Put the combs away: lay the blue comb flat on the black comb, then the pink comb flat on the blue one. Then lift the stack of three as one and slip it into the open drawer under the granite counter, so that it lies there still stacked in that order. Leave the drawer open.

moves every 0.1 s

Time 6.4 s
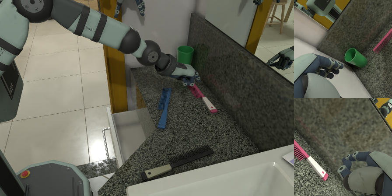C539 R531614402522597506593477527000t527565579i524592602m505534554r492532549e441537368 L481572458500600499404500472081t513510603i518411604m503411605r489410602e385516454

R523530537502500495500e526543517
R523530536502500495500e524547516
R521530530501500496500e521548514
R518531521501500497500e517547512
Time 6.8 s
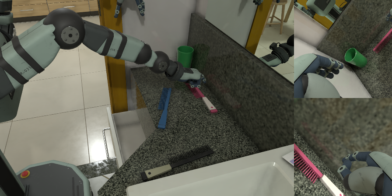C539 R541628417528596508592471527000t527565579i524592602m505534554r492532549e451555374 L481572458500600499404500472081t513510603i518411604m503411605r489410602e385516454

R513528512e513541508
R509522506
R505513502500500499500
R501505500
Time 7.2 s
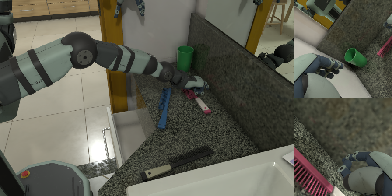C539 R546638421529595508591470527000t527565579i524592602m505534554r492532549e454568377 L481572458500600499404500472081t513510603i518411604m503411605r489410602e384516454

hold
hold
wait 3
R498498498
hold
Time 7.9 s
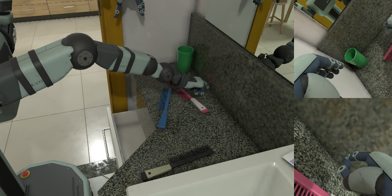C539 R546638421529595508591469527000t527565579i524592602m505534554r492532549e454568377 L481572458500600499404500472081t513510603i518411604m503411605r489410602e385516454

hold
hold
R497490499499500503500
R494481497498501507500
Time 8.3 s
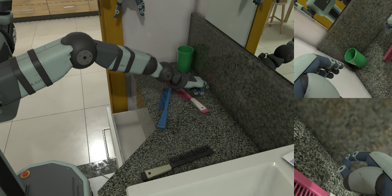C539 R546637421528596508592471527000t527565579i524592602m505534554r492532549e454567377 L481572458500600499404500472081t513510603i518411604m503411605r489410602e385516454

R488476492498504510500
R482479487498507513500
R479482484498509514500
R479487483497510513500
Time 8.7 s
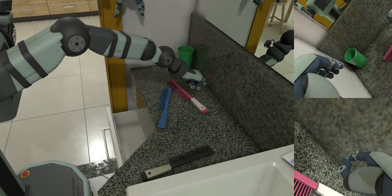C539 R539628416511599503598489519000t527565579i524592602m505534554r492532549e451557375 L481572458500600499404500472081t513510603i518411604m503411605r489410602e385516454

R483491486498508510500
R488494491499505507500
R494496495499503504500
hold
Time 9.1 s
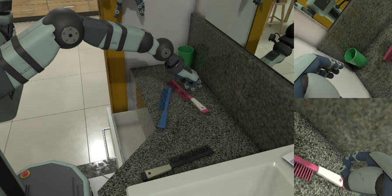C539 R533625412500600500600500510000t527565579i524592602m505534554r492532549e449553374 L481572458500600499404500472081t513510603i518411604m503411605r489410602e385516454

hold
hold
R498500499
hold
R499499499t500495507i500500501m500499504
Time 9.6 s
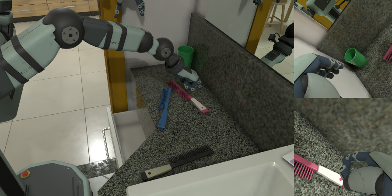C539 R533626412500600500600500510000t527565579i524592602m505534554r492532549e449553374 L481572458500600499404500472081t513510603i518411604m503411605r489410602e385516454

Rt498476520i498499501m500500519r500500501
Rt492451526i497497502m500522544r500501503
Rt489437518i496497502m500550546r500502505
Rt488447505m501549529r500502505
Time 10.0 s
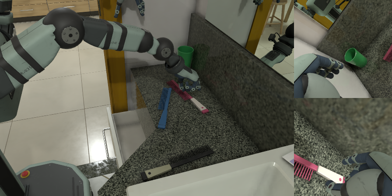C539 R533625412500600500600500510037t521522606i521591604m504552598r492532552e449553374 L481572458500600499404500472081t513510603i518411604m503411605r489410602e385516454

Rt491467497m501537508
Rm501517499
Rm500508499
R498500498t500503501i500498501m500499500
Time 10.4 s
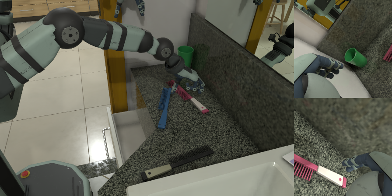C539 R533625412500600500600500510081t513490603i520590604m505589605r492534555e449553374 L481572458500600499404500472081t513510603i518411604m503411605r489410602e385516454

R492502494500503500500t500508501i500495501m500493500
R484504489500506500500t500511501i500492501m500490500
R475506483500509500500t500511500i500490500m500489500
R470509478500512500500t500510500i500490500m500489500
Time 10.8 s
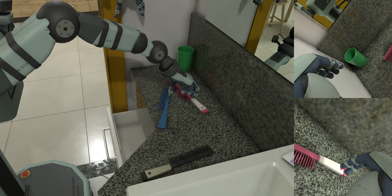C539 R527628407500600500600500502066t513501605i519580605m505579605r492534555e447547373 L481572458500600499404500472081t513510603i518411604m503411605r489410602e385516454

R470511478500512500500t500510500i500490500m500489500
R474511481500511500500t500511500i500490500m500489500
R479509485500508500500t500505500i500489500m500495500
R484507489500506500500t500504500i500495500m500495500
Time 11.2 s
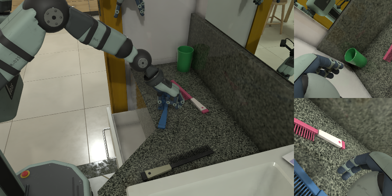C539 R516632399500600500599500486042t513512605i519567605m505566605r492534555e443542372 L481572458500600499404500472081t513510603i518411604m503411605r489410602e385516454

R491503494t500503500i500495500m500496500
hold
R499499499t500504499m500498499
Rt501513498i500493499m500494498r500500498
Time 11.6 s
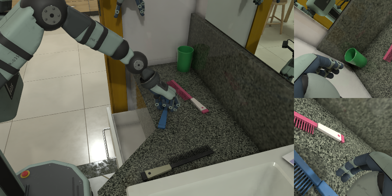C539 R514633398500600500599500483035t513516605i519563605m505562605r492534555e442541372 L481572458500600499404500472081t513510603i518411604m503411605r489410602e385516454

R499500499500501500500t500501500i501500500m500501500r500500501
R499502500t500497500m500502501r500500501
R498503501i500503500m500503501
R499504501
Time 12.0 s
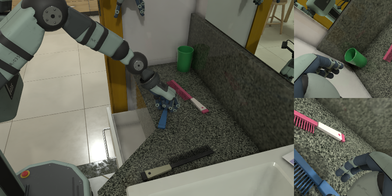C539 R514634398500600500598500482033t513517604i520562605m505563605r492534556e442542372 L481572458500600499404500472081t513510603i518411604m503411605r489410602e385516454

R499505500e506506499
R499505499e508506496
R499504499500501500500e507506497
R499505499
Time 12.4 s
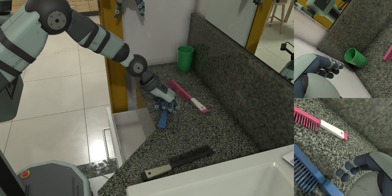C539 R514636398500600500598500482034t513516604i520562605m505563605r492534556e445543371 L481572458500600499404500472081t513510603i518411604m503411605r489410602e385516454

R499505499
R499505499
R499505500
R499505500
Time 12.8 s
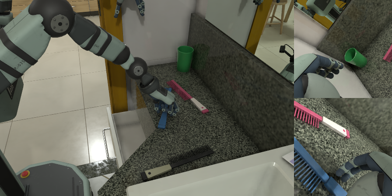C539 R514639398500600500598500481034t513516604i520562605m505563605r492534556e446545372 L481572458500600499404500472081t513510603i518411604m503411605r489410602e385516454

R500505499
R500505499
R499499499
Rt500501501
